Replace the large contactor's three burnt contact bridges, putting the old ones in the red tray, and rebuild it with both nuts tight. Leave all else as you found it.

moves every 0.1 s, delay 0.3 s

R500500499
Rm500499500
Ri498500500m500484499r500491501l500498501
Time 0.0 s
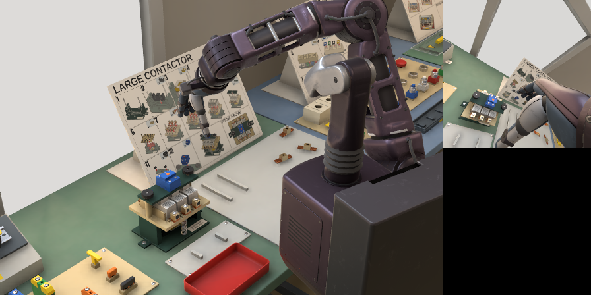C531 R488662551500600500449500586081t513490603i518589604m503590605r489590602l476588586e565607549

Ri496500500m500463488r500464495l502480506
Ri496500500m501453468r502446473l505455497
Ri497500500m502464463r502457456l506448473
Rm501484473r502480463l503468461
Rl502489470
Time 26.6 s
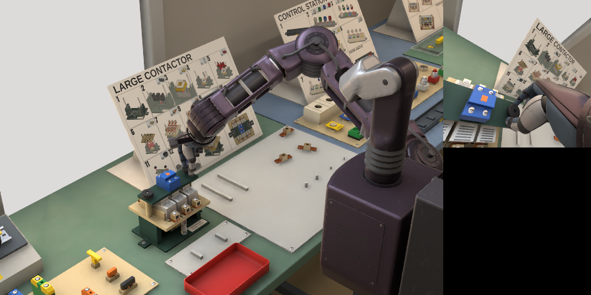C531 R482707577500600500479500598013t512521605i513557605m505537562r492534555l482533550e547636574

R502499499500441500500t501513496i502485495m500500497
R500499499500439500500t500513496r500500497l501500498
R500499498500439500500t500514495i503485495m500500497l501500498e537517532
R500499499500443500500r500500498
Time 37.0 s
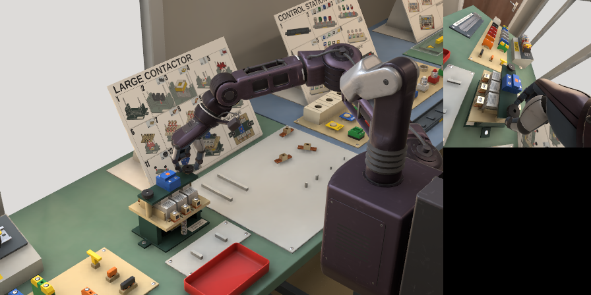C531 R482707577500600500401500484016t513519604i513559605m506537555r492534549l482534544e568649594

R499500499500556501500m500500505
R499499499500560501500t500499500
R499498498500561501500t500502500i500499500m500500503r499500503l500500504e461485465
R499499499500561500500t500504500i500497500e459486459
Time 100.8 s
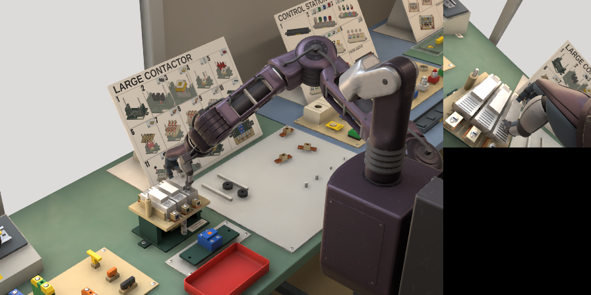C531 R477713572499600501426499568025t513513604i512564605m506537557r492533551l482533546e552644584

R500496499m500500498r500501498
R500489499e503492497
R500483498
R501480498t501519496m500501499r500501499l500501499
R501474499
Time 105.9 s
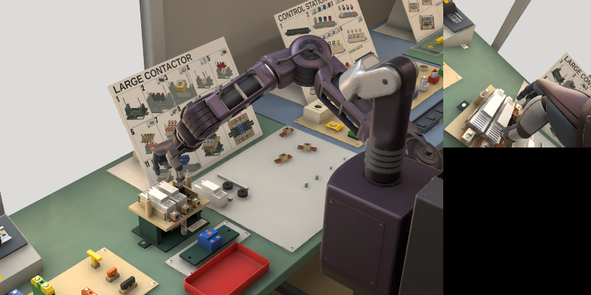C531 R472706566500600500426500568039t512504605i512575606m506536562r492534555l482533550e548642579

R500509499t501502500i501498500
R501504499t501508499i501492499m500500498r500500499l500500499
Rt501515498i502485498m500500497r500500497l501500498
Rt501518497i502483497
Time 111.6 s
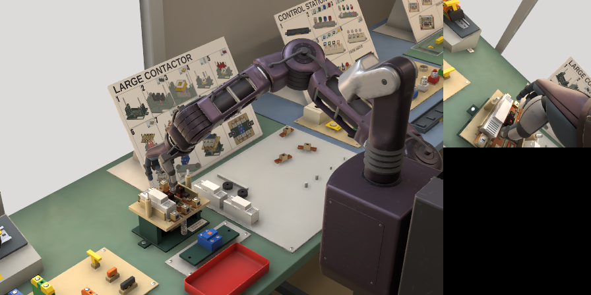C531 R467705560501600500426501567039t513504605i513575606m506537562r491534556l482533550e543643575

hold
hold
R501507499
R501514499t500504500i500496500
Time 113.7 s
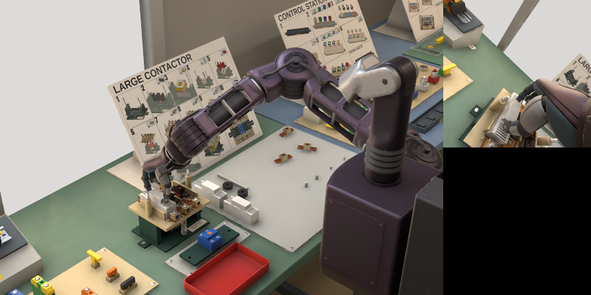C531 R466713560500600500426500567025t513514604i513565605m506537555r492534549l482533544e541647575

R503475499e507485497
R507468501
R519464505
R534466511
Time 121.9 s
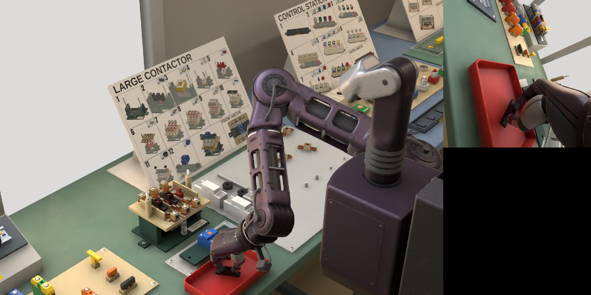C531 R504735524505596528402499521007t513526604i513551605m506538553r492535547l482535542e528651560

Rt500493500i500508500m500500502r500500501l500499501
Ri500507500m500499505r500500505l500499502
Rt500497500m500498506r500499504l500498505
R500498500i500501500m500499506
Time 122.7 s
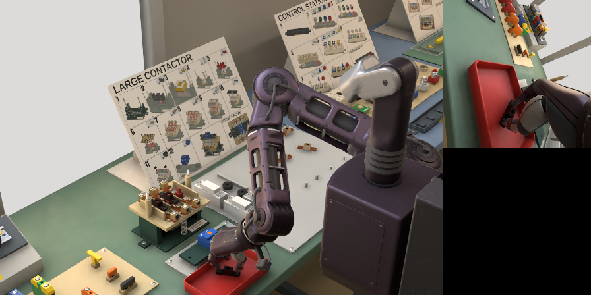C531 R504734524505596528402499521018t513518604i513560606m506537560r492534552l482533547e529650560

R506473542500492500500l500500501e545469537
R509481557500490500500l500500502e558475547
R511491566500488500500e568490555
R511498569500487500500e574504554
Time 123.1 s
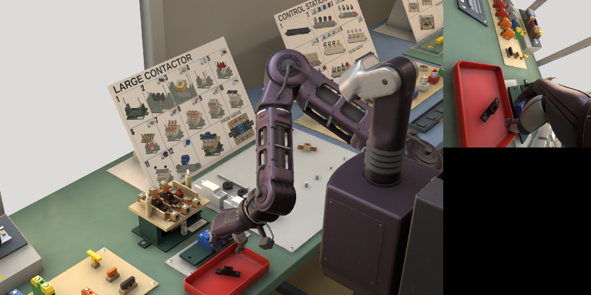C531 R505724530504596529401499517018t513518604i513560606m505536562r492534555l482533548e535644566

R513501569501487499500e581521552
R514501569501487500500e587535547
R517502568501487500500e586540535
R519503569501486500500e580539521
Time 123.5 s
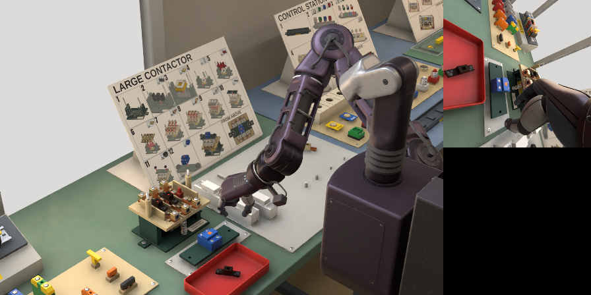C531 R509721556499596529400499500018t513518604i513560606m505536562r492534555l482533550e561639586

R522503568501486500500e570535509
R524502566501486500500e561533502
R526501566501485500500e548531498
R529502564501485500500e536528496
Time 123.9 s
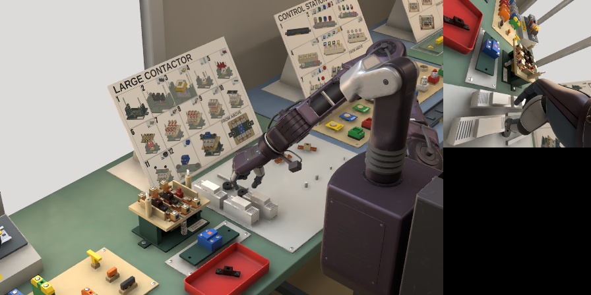C531 R516722584494596528402500481018t513518604i513560606m505536562r492534555l482533550e595653600

R532502563501484500500
R533503560501484500500
R532504557501485500500
R530507551501487500500
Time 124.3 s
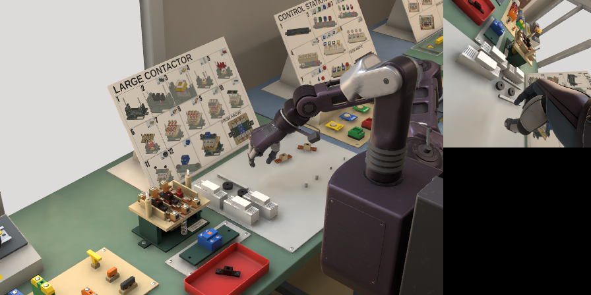C531 R529724614488596526408500461018t513518604i513560606m505536562r492534555l482533550e618667600

R522509538501490500500
R513510523501493500500
R505507510
hold
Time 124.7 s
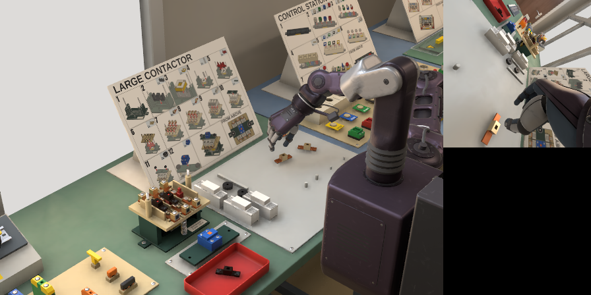C531 R541726633483596524416499446018t513518604i513560606m505536562r492534555l482533550e619671599

hold
hold
hold
R501507497500501499500
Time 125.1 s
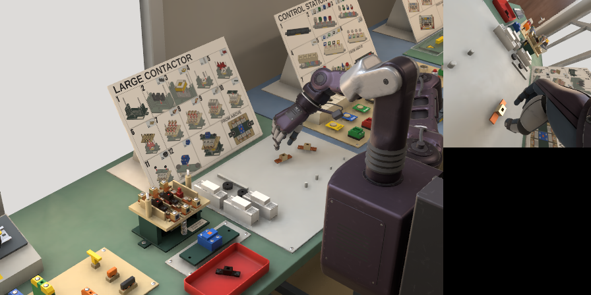C531 R543728637482595524418499442018t513518604i513560606m505536562r492534555l482533550e617673600

R501514495t500506500i500494500e500500499
R501517495t500510500
R500515497t500505500i500494500
R500510498t500504500i500494500
Rt500501499i500497499
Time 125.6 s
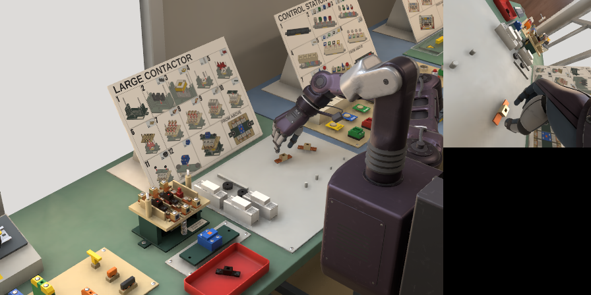C531 R543732636484596524418500443014t513521604i513558606m505536562r492534555l482533550e617673600

Rt501506498i501493497m500500499r500500499l500500499
Rt501512497i502489496m500500497r500500497l500500498
hold
Rt500507499i500495499m500500497l501500498
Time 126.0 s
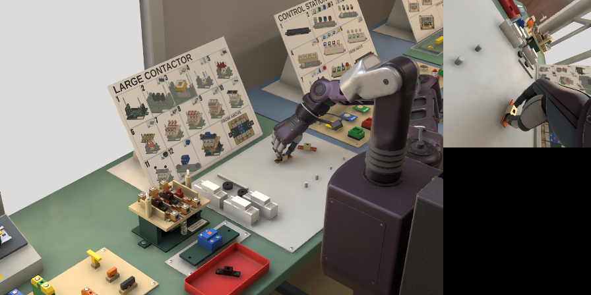C531 R543735636483596524418500443008t513525605i513553606m505537562r492534555l482533550e617674600

Rt500505499m500500497r500500498l501500498
Rr500500498
Rm500500497r500500498l500500498
Rr500501498l500501499
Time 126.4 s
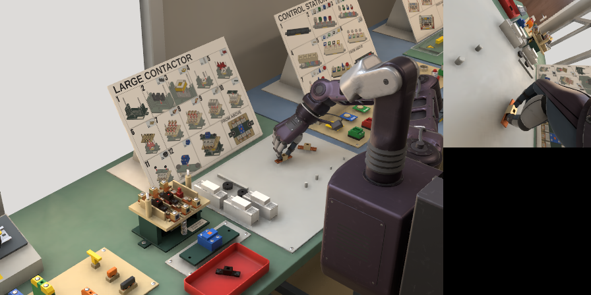C531 R543735636484596524418500443006t513526604i513553605m505537559r492534552l482533547e617674600

hold
R499495498500501500500
R497486496500502500500
R489476489500506500500
R477468477500513500500
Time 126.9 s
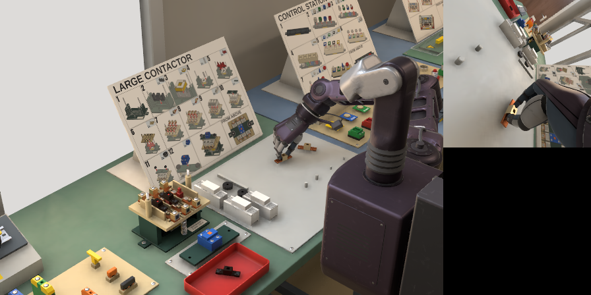C531 R543735636484596524418500443006t513526604i513553605m505537555r492535550l482534545e617674600

R466464466500519500500
R459465458500523500500l500500499e491474500
R456467455500525500500t501507498i501492498r499501499
R455470454500526500500t501508497i502491497m500501499r499501498
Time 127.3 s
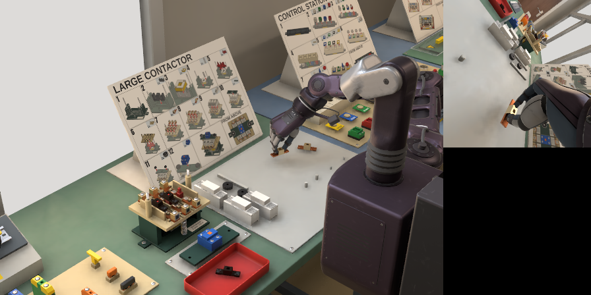C531 R537725630487596526411500454006t513526604i513553605m505537555r492535550l482534545e618669600

R454472455499527501500t501510497i502489497m500501498l500501499
R453472455499528501500t501512496i502488496l500501499
R452471454500528501500l500501499
R453472453500528501500m500500499r500501499e432465485
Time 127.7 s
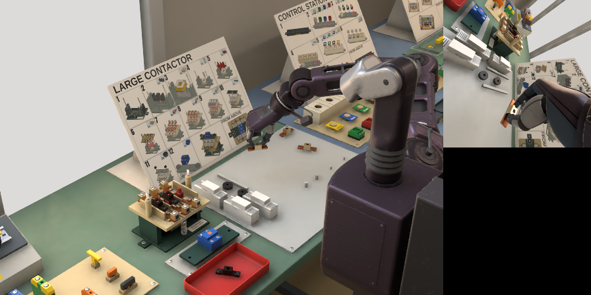C531 R520713613497596529401501486006t513526604i513552605m505537555r491536548l482534544e606656600

R452473452500528501500l500500499e427466476
R451476452500529501500e425470467
R453485453500528500500e426476458
R455497455500526500500e430477447
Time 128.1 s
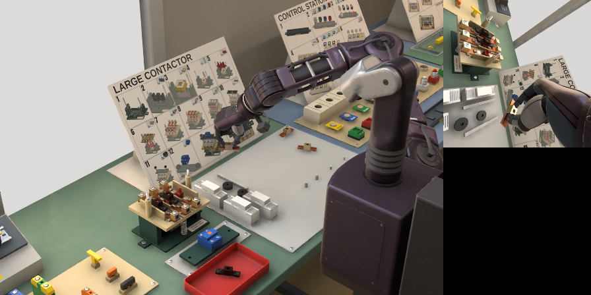C531 R501702595507596529403500524006t513526604i513552605m505538553r491536547l482535543e580642595

R462512462500522500500e440486448
R473527473500516501500e454504464
R484535483500509501500e468515481
R493534492500504501500
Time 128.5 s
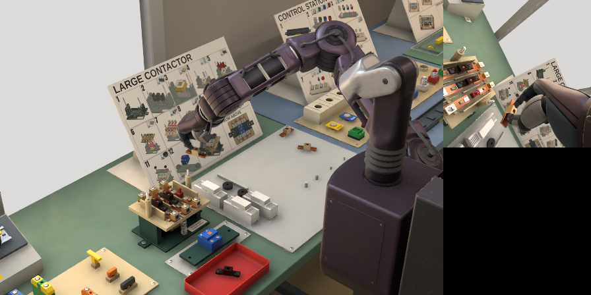C531 R483698578517596524418500558006t513527604i513552605m505538553r491537547l481535543e552634576

R498523497t501508498i501492498
R501510498t500505499i500496499
Rm500500501r500499501l501500501
R501499499m500500502
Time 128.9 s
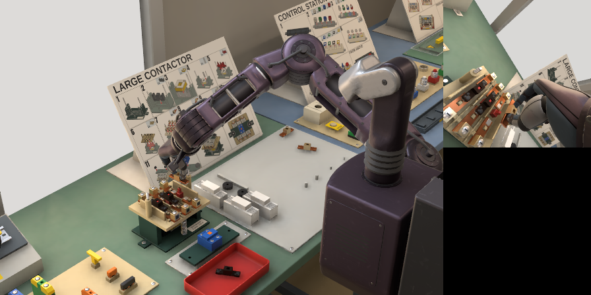C531 R477709572520596522426500567006t513527604i513552605m505538553r491537547l481535543e543639571

Rr500499502l501499502
hold
hold
hold
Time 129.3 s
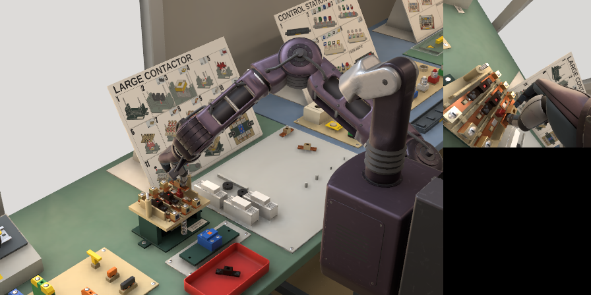C531 R477712572519596522426500567007t513526604i513553605m505538554r491536548l482535543e542640572

hold
R501501498500501500500
R501502498499501501500
R501503498
R501504499
R501505499
R500505499
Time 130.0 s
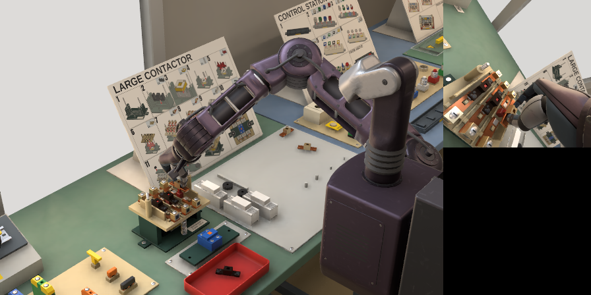C531 R477713572519596520427500568007t513526604i513553605m505538555r491535549l482534545e542640572

R500504499
R500504499
R500504499
R500503499
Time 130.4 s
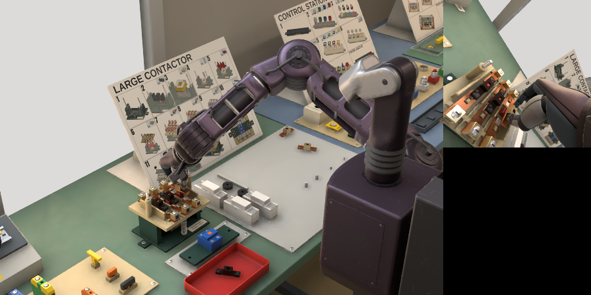C531 R477715572519596521426500568007t513526604i513553605m505538555r491535549l482534545e542641572

hold
hold
hold
Rt500503499i500497499
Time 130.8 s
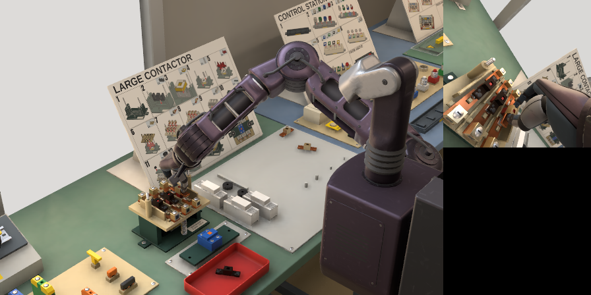C531 R477716572519596520427500568007t513526604i513553605m505538555r491535549l482534545e541642573

Rt500501500i500499500
Rt500498500i500502500
Rt500496500i500504500
Rt500493500i500507500m500500501r500500501l500500501
Ri500505500m500499503l500500502
Rr500500502l500500503
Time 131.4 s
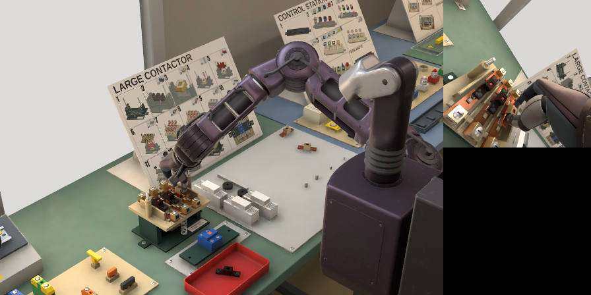C531 R477716572519596521426500568009t512525604i513555606m505538555r491535549l482534545e541642573

Rm500500505
R500494498m500500505r500500502
R500487498m500500502l500500501
R500481498500500501500m500500502r500500502l500500501
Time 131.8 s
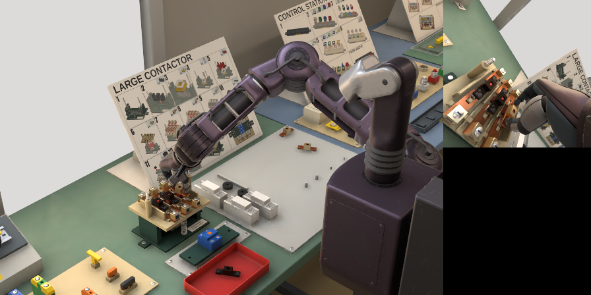C531 R477716572519596521426500568017t512519604i513560606m505537557r491535551l482534546e541642573

R499481497498500502500l500500501
R495486493493500506500
R490493489487500511500r500499501e509500509
R489499487486500512500
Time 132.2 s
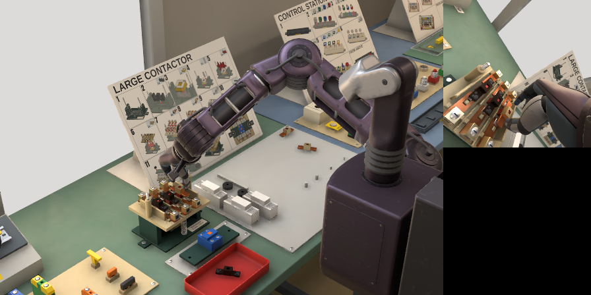C531 R477711571518596520426499568018t512518604i513560606m505537561r491535553l482534548e543640573

R491502489488500510500e506510513
R494502492492500506500r500499501e504511512
R498501496496500503500
hold
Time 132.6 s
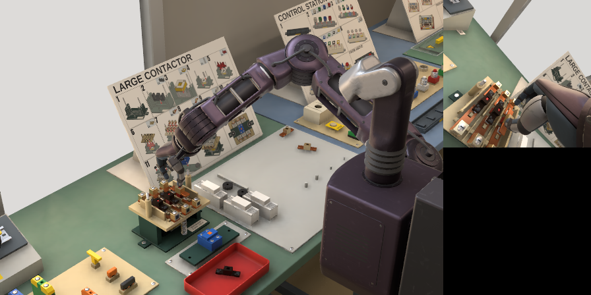C531 R473708568506600507426500568018t512518604i513560606m505537562r492535554l482534549e546640575

hold
hold
R500507499
R500514499501499501500t500506500i500494500l501499501
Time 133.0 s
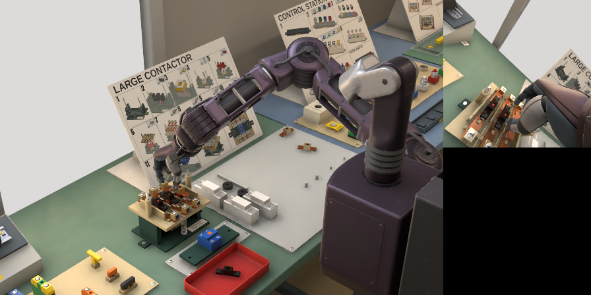C531 R471709566501600500426501568018t512518604i513560606m505537562r492534555l482534549e547643578

R500518498t500510500e496514504
R500515498t500505500i500494500e497517507
R500510499t500504500i500494500e498513505
Rt500502499i500496499e499506502
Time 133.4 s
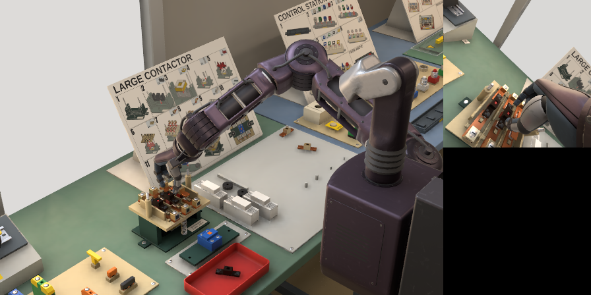C531 R471714566500600500426500567011t512523605i513556606m505537562r492534555l482533550e546646579

Rt501507498i501492498m500500499r500500499l500500499
Rt501513496i502488496m500500497r500500497l500500498
Rt501514496i502488496
Ri502487496m500500497l501500498
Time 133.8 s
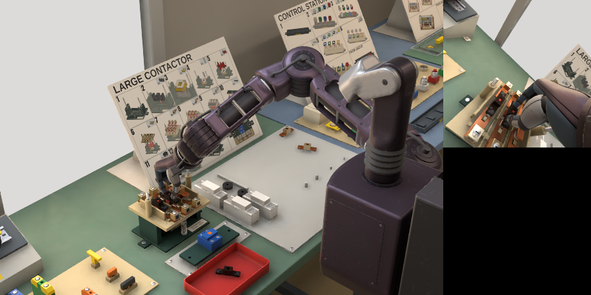C531 R471716566500600500426500567007t512525604i513553605m505537562r492534555l482533550e545649580

Rm500500497r500500498l501500498
Rr500500498
Rm500500497r500500498l500500498
hold
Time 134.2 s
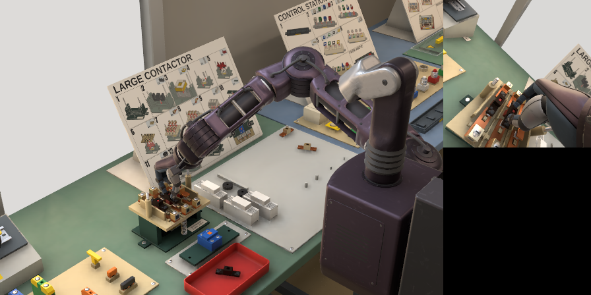C531 R471716566500600500426500567006t512526604i513552605m506537558r492533552l483533547e545649580

Rm500500498r500500498l500500498
R501496499m500500498r500501498
R501489499
R502483497
R503480493
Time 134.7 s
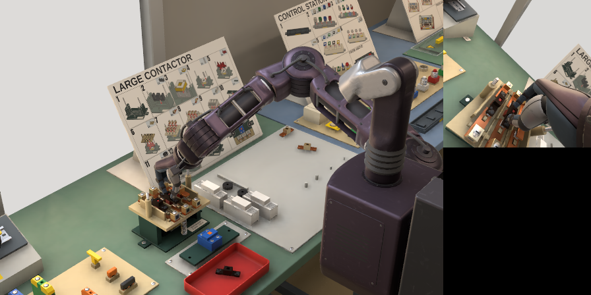C531 R471716566500600500426500567006t512526604i513552605m506537555r492533549l482533544e545649581

R510482482500498500500m500501499r500501499l500501499
R519488466500495500500
R528496453500493499500e501485492
R534504444500491499500e496486488
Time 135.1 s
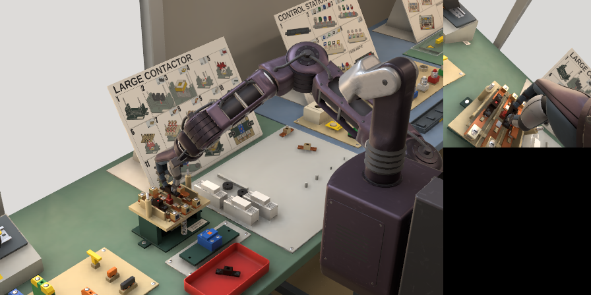C531 R473709563500600500425500567006t512526604i513552605m506537554r492534548l482533544e547645580

R536510439500491500500t502514496r499501499l500501500e491487482
R536516439500491500500e485485473
R535524442500491499500e478492469
R533533445500491499500e470512473
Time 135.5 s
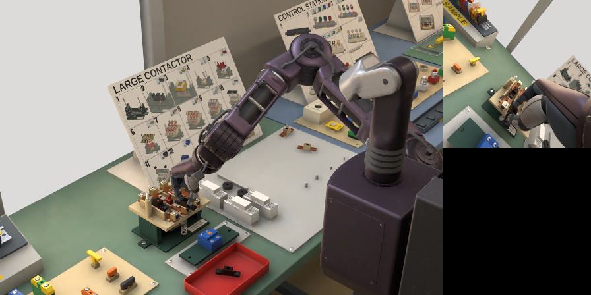C531 R485710542499600500418499558006t512527604i513552605m506538553r492535548l482534543e546639576

R527540455500493499500e466541486
R518544470499495499500e470552493
R510541483e478544494
R505532492
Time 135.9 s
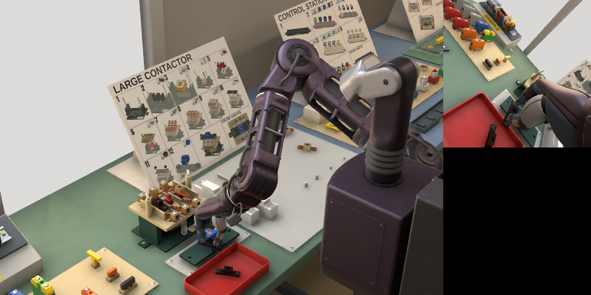C531 R498722521500600501412499548006t513527604i513552606m506538553r491536547l482535543e535644566

R502519497
hold
Rt501507498i501493498
Rt500501500i500500501
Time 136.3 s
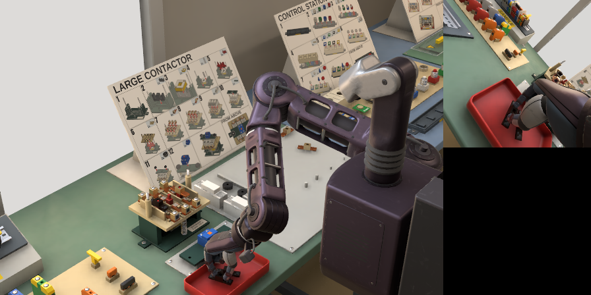C531 R500735517500600500411500546006t513527604i513552606m506538553r491536547l482535543e529657564

R500499499t500498500i500502500
Rt500496500i500504500
Rt500492500i500507499m500500502r500500501l500500501
Rm500499505r500499504l500499503
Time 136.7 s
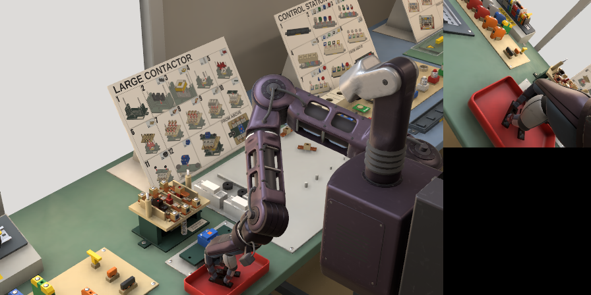C531 R500735517500600500411500546008t512526605i513554606m506538553r491536547l482535543e529657564

Rt500496500m500500505r500499503
Ri500501500m500500505r500499505l501498504
R500496500m500500504r500499504l500500503
R500489500m500499504r500499504
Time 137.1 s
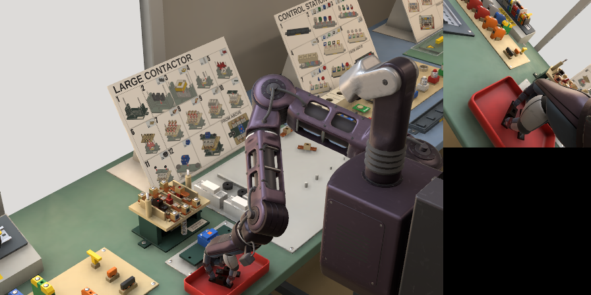C531 R500735517500600500411500546018t512519605i513561605m506537557r491535550l481534545e529657564

R501480504r500500502l500500501
R504472512500499501500l501500501
R508470527r500500501e529467523
R512475545501498500500e543466535
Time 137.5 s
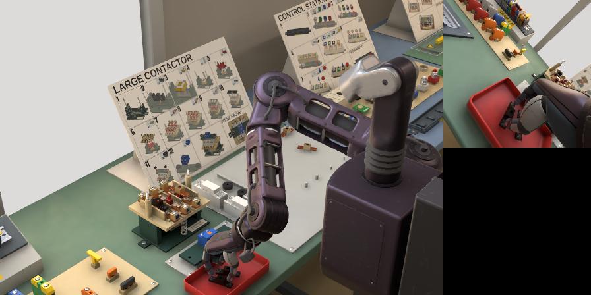C531 R500731517501600500411500546018t512518605i513561606m506537562r491534555l481534548e530654565

R516483559501497499500l500499501e556476546
R518492566500497500500e564493552
R519498568500497500500e569501548
R520501567e573506542
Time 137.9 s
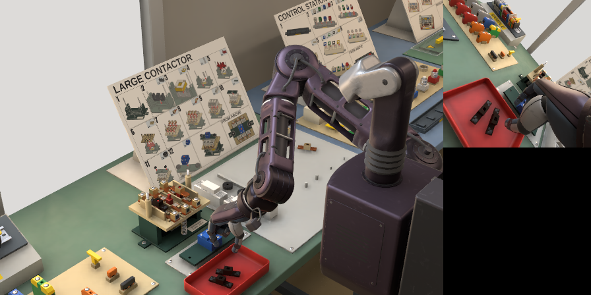C531 R505721533500600501410500544018t512518605i513561606m506537562r491534555l482533549e546643578

R520501565500498500500e576513535
R521501565500497500500e581528531
R523501565501497500500e581537523
R526502566501497500500e577539512
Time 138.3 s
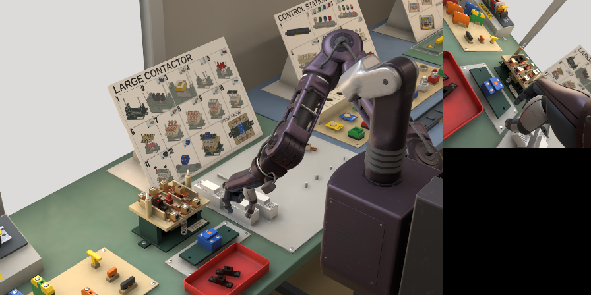C531 R512721557500600500409500541018t512518605i513561606m506537562r491534556l482533550e568644592

R527502565501497500500e568533502
R527502563501497499500e558526496
R529501563501497499500e549521492
R530501563501497500500e541522491
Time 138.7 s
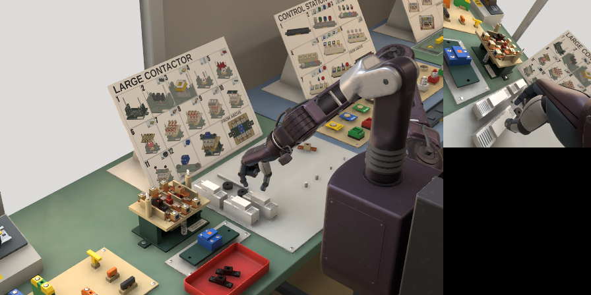C531 R522722584499600500407500537018t512518605i513561606m506537562r491534556l482533550e600656601

R532501562501497500500
R534502560501497500500
R534501560501497500500
R536502559501497499500
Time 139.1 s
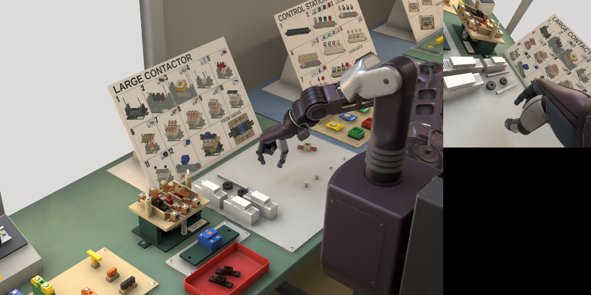C531 R536723613500600500406500533018t512518605i513561606m506537562r491534556l482533550e624668598

R536503557501496499500
R535505553
R529506546501497500500
R521509533
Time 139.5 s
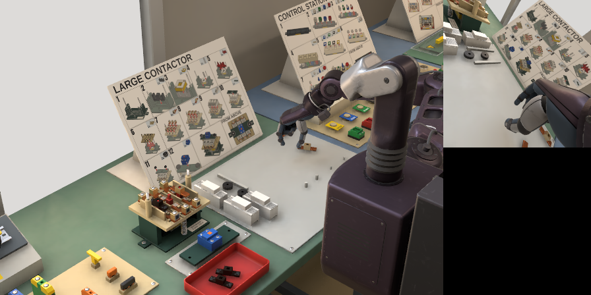C531 R551724636500600500404500529018t512518605i513561606m506537562r491534556l482533550e628671596

R512509518
R504505507
R501501501
hold
